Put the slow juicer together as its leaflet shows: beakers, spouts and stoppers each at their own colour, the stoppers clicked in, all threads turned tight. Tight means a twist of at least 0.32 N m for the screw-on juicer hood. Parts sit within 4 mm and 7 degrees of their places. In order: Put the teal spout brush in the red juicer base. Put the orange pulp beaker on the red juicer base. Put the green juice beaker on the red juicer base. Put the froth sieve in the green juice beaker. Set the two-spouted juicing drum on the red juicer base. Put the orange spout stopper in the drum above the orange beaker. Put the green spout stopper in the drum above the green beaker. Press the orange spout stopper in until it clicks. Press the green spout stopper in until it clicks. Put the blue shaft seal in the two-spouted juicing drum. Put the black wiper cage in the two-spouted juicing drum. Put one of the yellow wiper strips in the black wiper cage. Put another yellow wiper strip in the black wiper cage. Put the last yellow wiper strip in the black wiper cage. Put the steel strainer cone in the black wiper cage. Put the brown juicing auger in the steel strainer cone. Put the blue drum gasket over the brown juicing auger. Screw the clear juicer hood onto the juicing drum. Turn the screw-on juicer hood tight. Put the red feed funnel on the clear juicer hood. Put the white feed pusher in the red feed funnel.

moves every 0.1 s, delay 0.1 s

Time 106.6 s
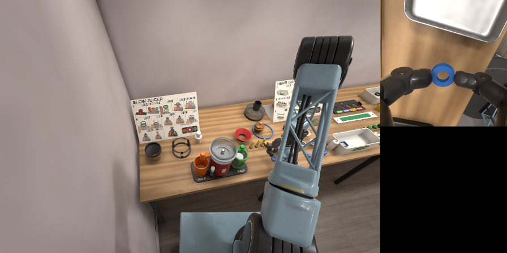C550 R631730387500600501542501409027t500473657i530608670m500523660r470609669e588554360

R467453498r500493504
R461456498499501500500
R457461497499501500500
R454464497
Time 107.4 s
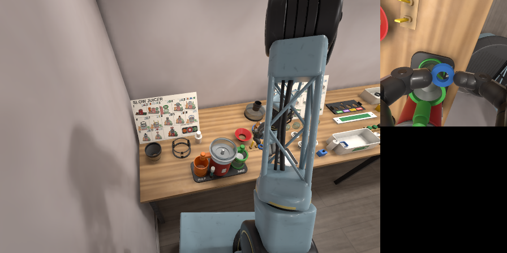C550 R596696385500600501539500408027t500473658i530605672m500523659r470601673e551527339

R457474497
R462478498
R473489499500501500500
R484499499
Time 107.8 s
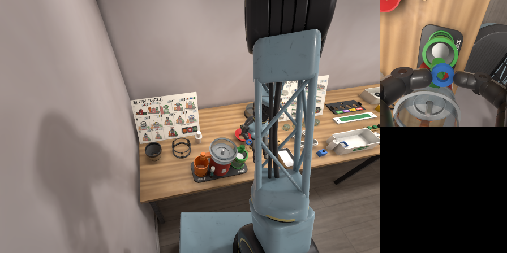C550 R578685384500600500538500408026t500473658i530605672m500523659r470601673e540521329

R493502500
hold
hold
hold
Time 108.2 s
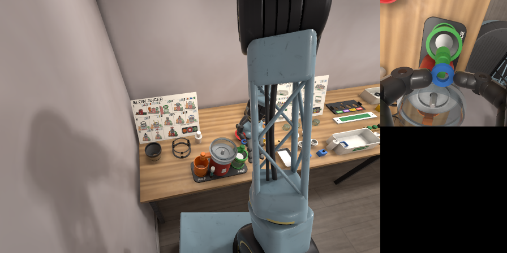C550 R575686383500600500537500407026t500473658i530605672m500523659r470601673e539521328

R500503500500500501500
R499506500501500501500
R499507500502500502500
R500507499503500502500
R501511499503500502500
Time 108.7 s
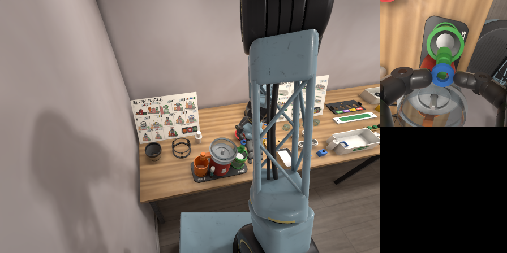C550 R575688383498600502537503407026t500473658i530605672m500523659r470601673e542521330

R500515500
R500514500501500501500
R500510500
hold
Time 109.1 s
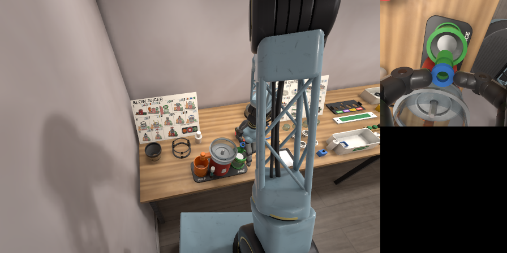C550 R575694383496600504537505407026t500473658i530605672m500523659r470601673e546524334

R500501500
hold
hold
Rt500503499i500505497m500497499r500499500
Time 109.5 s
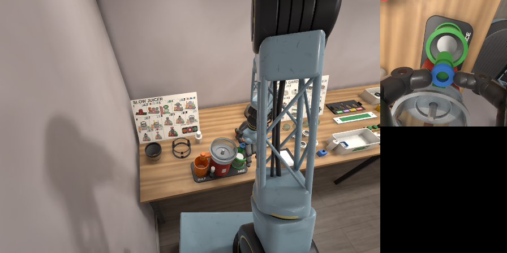C550 R575694383496600505537506407026t500473658i530605672m500523659r470601673e546524334

R500500500500501500500t500501500i500502499m500499500
Rt500499500i500499500m500501500r500501500
Ri500498501r500501500
Rt500499500m500501500
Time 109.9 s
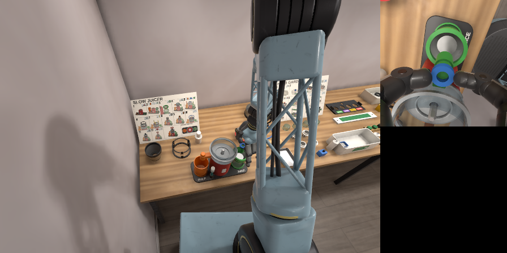C550 R575694383496600505537506407028t500472658i530605672m500524659r470601673e546524334

Rt500499500i500497502m500501500
Rt500496500i500500501m500504500r500503498
Rt500492501i500509494m500509500r500509494
Rt500492500i500515489r500516490
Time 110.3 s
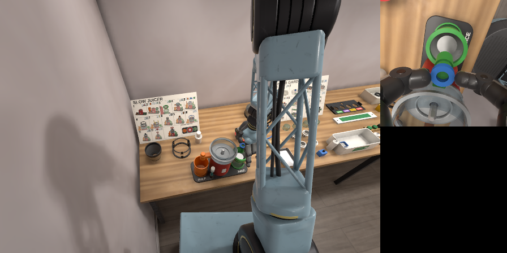C550 R575694383496600505537506407033t500470658i530604673m500526659r470603672e546524334

R500499500t500496500i500511492r500515490
R500493500500499500500r500513491
R500486500i500512490r500508493
R500480500r500506495
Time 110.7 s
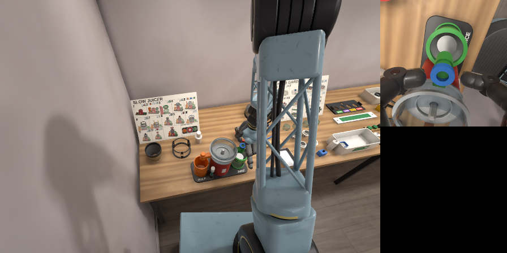C550 R575692383496600505537506407045t500465658i530614666m500533660r470620661e545522331

R500478500
R500486500i500505496
Ri500505496
R501500500i500505496m500500501
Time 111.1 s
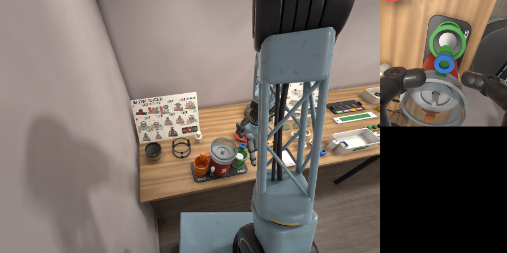C550 R575685383496600505537506407045t500465658i530621660m500533660r470625657e544519327

hold
hold
hold
Rt500498503m500502502
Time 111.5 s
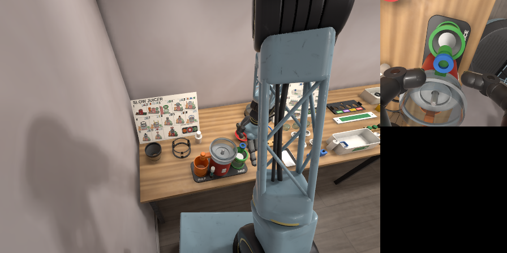C550 R575685383496600505537506407045t500465658i530625657m500533660r470625657e544519327

Rt500487513m500514512
Rt500466520m500535519
Rt500455516m500543515
Rt500457506m500536506
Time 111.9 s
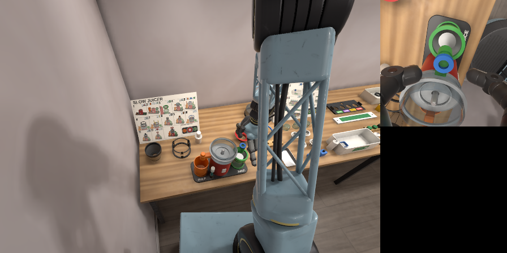C550 R575685383496600505537506407090t500444675i530625657m500558677r470625657e544519327

Rm500524499
Rt500486497
Rm500506499
hold
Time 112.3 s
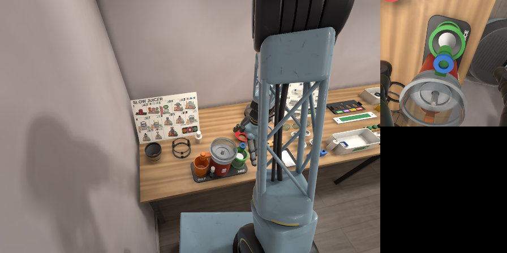C550 R575685383496600505537506407152t500409676i530625657m500590678r470625657e544519327

Rt500502500m500495500
R500501500t500506500m500491500
Rt500509500m500489500
R500501501t500510500m500490500
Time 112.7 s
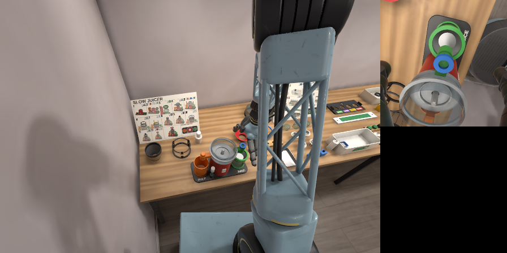C550 R575686383496600505537506407147t500413676i530625657m500583678r470625657e544519327

R500501501t500510500m500490500
R500501500499500499500t500508500m500490500
R500501500t500507500m500489500
R499502500t500506499m500489500
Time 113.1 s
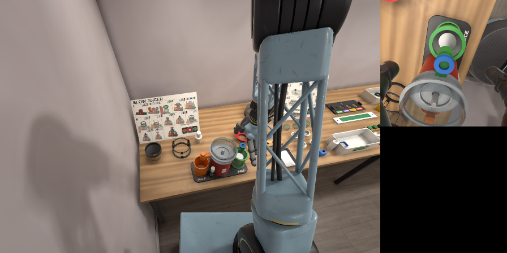C550 R575686383497600504538505407123t500424677i530625657m500571678r470625657e542520328

Rt500507499m500489500
R500501500t500507499m500489500
R500501500499500500500t500508500m500489500
Rt500509500m500488500
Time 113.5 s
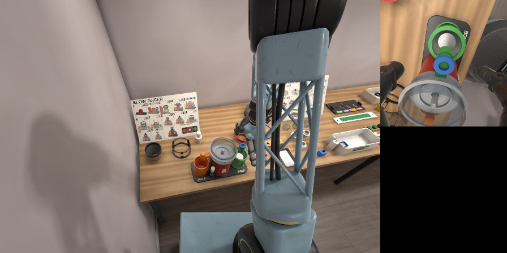C550 R575687383497600504537504407102t500431676i530625657m500557678r470625657e542521328

R500501500t500509500m500488500
R500501500t500509500m500488500
R500501500499500499500t500509500m500488500
R500501500t500510500m500488500
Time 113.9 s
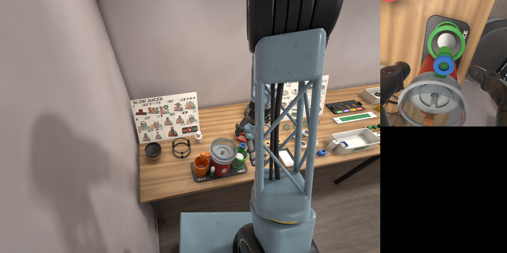C550 R575687383497600503537504407079t500441676i530625657m500543678r470625657e541521329

R500502500t500510500m500495500
Rt500510500m500495500
R500501500499500500500t500510500
R499501500t500511500
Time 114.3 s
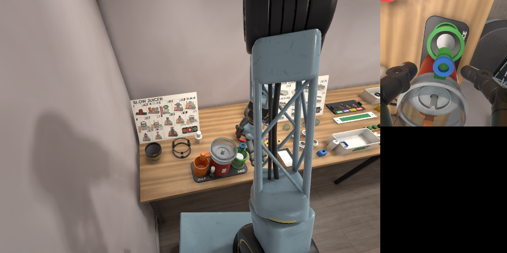C550 R575688383498600502537502407060t500452676i530625657m500535678r470625657e541522330

Rt500512500
R501501500500500499500t500507499i500497502m500488497r500499501
R501501500499500499500t500501500i500499500m500500499r500500499
R499502500t500502500m500502500
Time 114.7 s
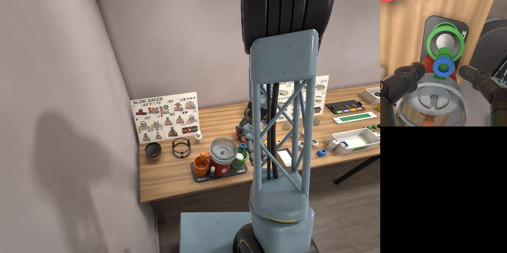C550 R575688383499600501538501407042t500462676i530623658m500528677r470624657e540522331

Rt500502500i500502499
R500501500t500503500i500501500r500503497
Rr500503497
R500501501499500499500i500499501r500503497
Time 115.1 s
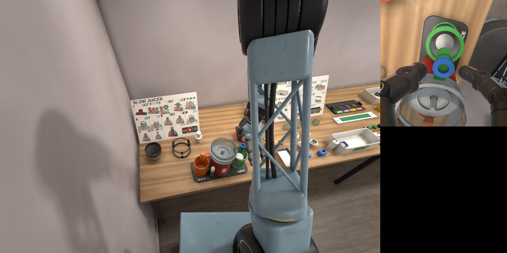C550 R575689383499600500537501407045t500464676i530625657m500532678r470620661e540523331

R501501501
R500501500r500503497
R500501500r500506494
R500501500499500500500
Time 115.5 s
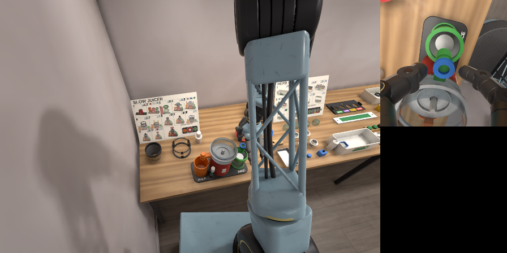C550 R575689383500600499537499407044t500465676i530625657m500533678r470618663e539523332

R500501500r500507494
R500502500
Rr500503497
R500501500r500503497
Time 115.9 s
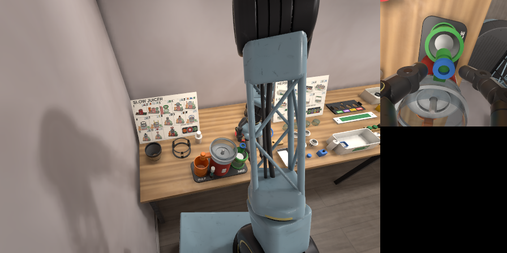C550 R575690384500600498538498407044t500465676i530625657m500533678r470623659e538524333

R500501500499500499500r500503497
hold
R500501500
R500502500
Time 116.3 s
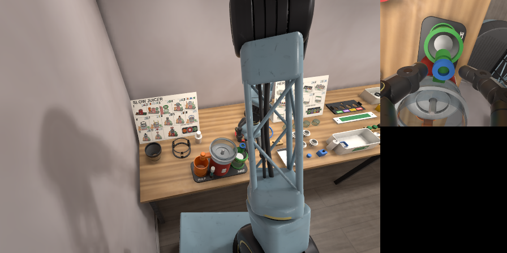C550 R575690383501600497537497407044t500465676i530625657m500533678r470622660e537525333

Rr500504496
hold
hold
R501500499t500502500m500499500r500503497
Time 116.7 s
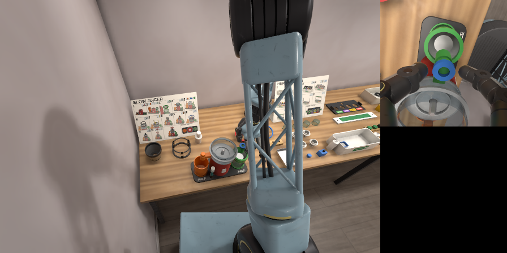C550 R575691384501600497537497407044t500465676i530625657m500533678r470622659e537525334

R501500499t500505500m500496500
R501500500500501500500r500503497
Rt500505500m500496500
R500500500t500505500m500496500
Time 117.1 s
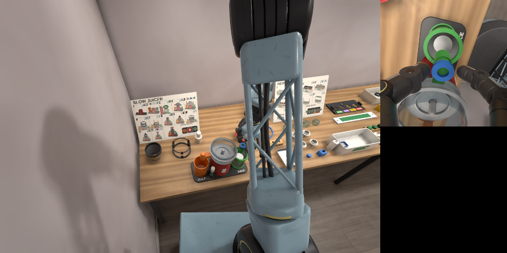C550 R575691383501600497537497407036t500469676i530625657m500529678r470621660e537525334

Rt500505500m500496500
Rt500505500m500496500
Rt500501500m500500501
Rt500502499m500496499r500503497
